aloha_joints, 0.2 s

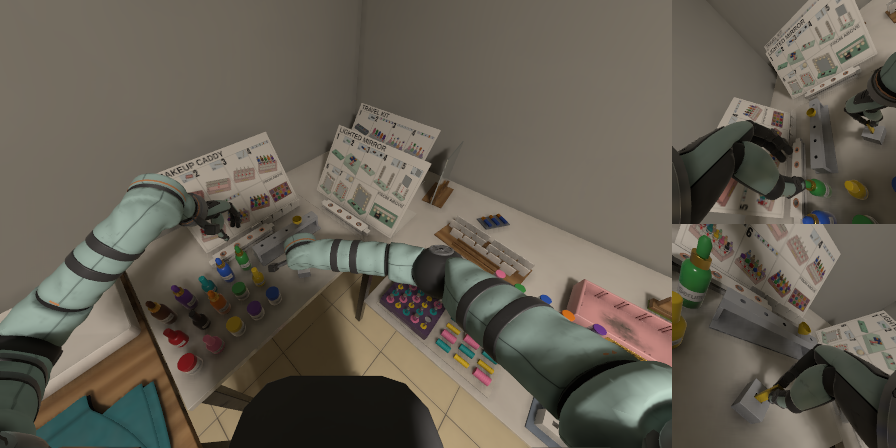R joints 65 5 -78 66 48 -78 101, 491 108 73, 0 1 -100, 99 15 0, 0, tips 13 31 105, 14 44 106, 5 37 57. L joints 28 53 -15 121 79 -104 65, 460 265 251, 0 0 -100, -98 18 0, 30, tips 13 -18 105, 21 -61 105, 5 -61 106. Torso joints 342. Base. Head 0 45. Camera 94 2 672, 68 0 -74, 0 -100 0
[0.484, 0.919, -0.254, 2.114, 1.375, -1.816, 1.127, 0.38, 0.013, -0.018, 0.105, 0.021, -0.061, 0.105, 0.005, -0.061, 0.106, 1.138, 0.082, -1.366, 1.155, 0.836, -1.357, 1.760, 0.00, 0.013, 0.031, 0.105, 0.014, 0.044, 0.106, 0.005, 0.037, 0.057, 0.342, 0.000, 0.000, 0.000, 0.001, 0.786]

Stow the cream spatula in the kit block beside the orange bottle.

[0.528, 0.871, -0.302, 2.054, 1.322, -1.799, 1.077, 0.59, 0.013, -0.009, 0.105, 0.020, -0.070, 0.105, 0.005, -0.070, 0.106, 1.156, 0.112, -1.333, 1.222, 0.876, -1.423, 1.769, 0.00, 0.014, 0.038, 0.103, 0.015, 0.036, 0.103, 0.005, 0.037, 0.054, 0.342, 0.000, 0.000, 0.000, 0.002, 0.786]
